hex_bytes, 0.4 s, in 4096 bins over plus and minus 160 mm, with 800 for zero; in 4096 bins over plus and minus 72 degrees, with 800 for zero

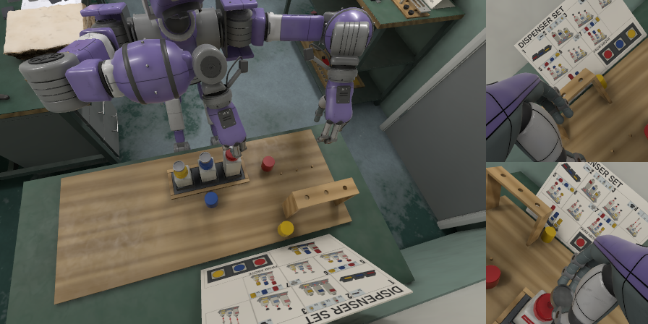R 12 551 314, 0 100 10, 42 9 -90, 25, tips 15 25 124, 24 66 125, 6 65 125, -10 43 55. L 252 527 357, 0 100 0, -9 0 100, 50, tips 15 -14 124, 24 -79 125, 6 -79 126, -10 -41 66. Base. Camera 766, 6 90 42, 100 -7 0

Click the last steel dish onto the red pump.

80180A87C800800800E3F80F80480A8008008008008008008008008008008008008008008007A8800800800800800800800800800800800800800800800
